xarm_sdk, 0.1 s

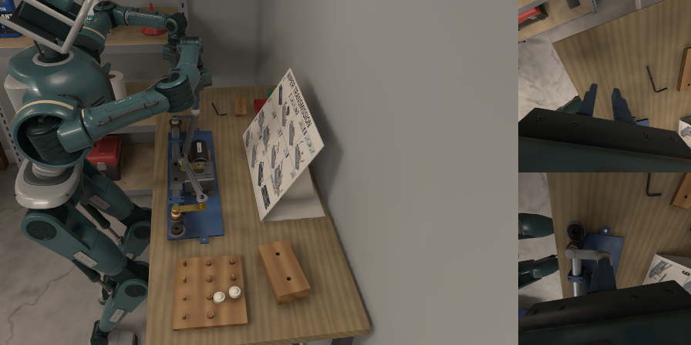R 388 145 132, 0 0 -100, 94 35 0, 0. L 339 380 112, 0 0 -100, 87 -50 0, 27. Base. Camera 395 -1144 928, 13 75 -65, 99 -14 4
right.set_servo_cartesian([388.2, 144.9, 131.6, 179.8, 0.1, 110.7])
right.set_gripper_position(0)
left.set_servo_cartesian([339.4, 380.3, 111.6, 180.0, 0.0, 60.0])
left.set_gripper_position(212)
base.move(0.0, 0.0, 0.0)

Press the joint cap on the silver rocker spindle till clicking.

right.set_servo_cartesian([387.4, 144.6, 136.6, 180.1, 0.3, 110.8])
right.set_gripper_position(2)
left.set_servo_cartesian([340.0, 380.6, 111.9, 180.0, 0.0, 60.0])
base.move(0.1, -0.1, 0.0)
